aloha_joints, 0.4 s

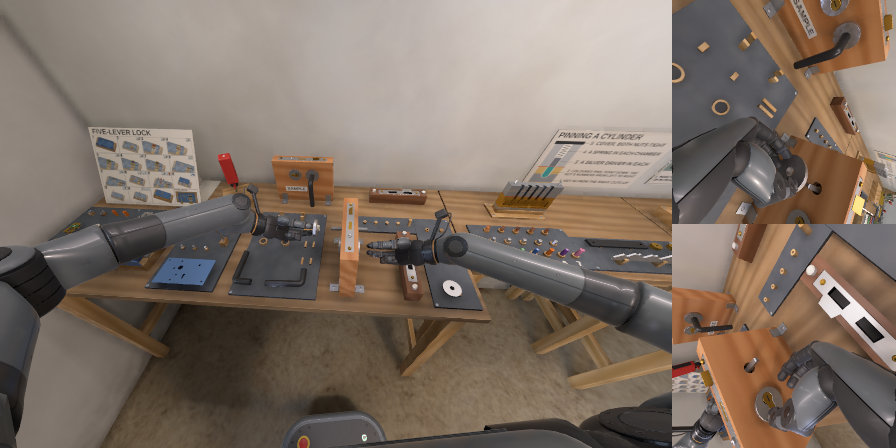R joints 19 77 -41 119 111 -26 96, 519 -141 119, 12 99 2, 46 -4 -89, 38, tips 17 19 124, 26 74 124, 6 74 124, -13 40 66. L joints 62 57 -74 89 135 -34 75, 612 40 117, -15 -99 -4, -51 4 86, 24, tips 16 -27 123, 26 -71 125, 6 -66 122, -14 -42 56. Torso joints 705. Base. Camera 131 -6 613, 70 -5 -71, -7 -100 0
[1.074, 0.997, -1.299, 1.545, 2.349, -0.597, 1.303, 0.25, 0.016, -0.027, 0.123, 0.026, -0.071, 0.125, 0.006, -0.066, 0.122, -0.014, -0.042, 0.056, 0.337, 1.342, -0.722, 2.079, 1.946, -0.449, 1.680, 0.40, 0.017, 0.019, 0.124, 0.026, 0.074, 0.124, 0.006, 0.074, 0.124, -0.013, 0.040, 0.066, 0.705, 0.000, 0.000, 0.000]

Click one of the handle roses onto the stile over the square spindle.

[1.076, 0.963, -1.302, 1.564, 2.343, -0.556, 1.341, 0.10, 0.018, -0.040, 0.119, 0.024, -0.059, 0.123, 0.006, -0.066, 0.122, -0.013, -0.042, 0.056, 0.337, 1.343, -0.722, 2.081, 1.945, -0.448, 1.682, 0.40, 0.017, 0.019, 0.123, 0.026, 0.074, 0.124, 0.006, 0.074, 0.124, -0.013, 0.040, 0.066, 0.705, 0.000, 0.000, 0.000]
